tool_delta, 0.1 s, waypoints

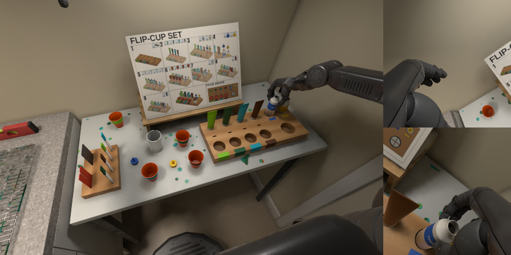R 350 499 555, -2 100 0, -30 -1 95, 29, tips 15 24 124, 24 68 125, 7 68 125, -10 42 56, -22 42 51. L -262 105 455, 0 100 0, 29 0 -96, 96, tips 15 12 123, 21 -106 124, 4 -106 125, -13 -107 122, -28 -104 102. Base. Head -17 50. Camera 618, 0 77 64, 100 0 0

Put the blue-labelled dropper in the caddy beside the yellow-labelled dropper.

R500500507500500500485t502522493i498488497m500490496r500500500l500500500 L500500500 B500500500 E500500
